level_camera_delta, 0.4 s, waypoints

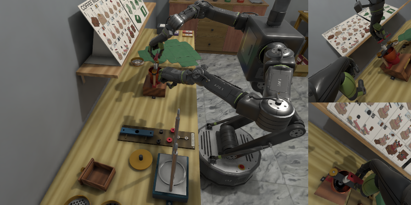R 11 527 1014, 1 100 -2, -98 1 19, 16, tips 15 30 124, 24 60 125, 5 61 125, -11 42 56, -22 42 51. L 48 542 765, -40 87 30, 70 50 -52, 12, tips 17 -27 106, 18 -66 108, 6 -44 74, -10 -40 66, -22 -39 60. Base. Camera 760, 0 66 75, 100 0 0

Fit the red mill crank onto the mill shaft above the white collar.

R501500501500500500485t503526490i497486495m500489494r500500500l501500500 L500500500500500500501i500500500m500500500r500500500l500500500 B500500500
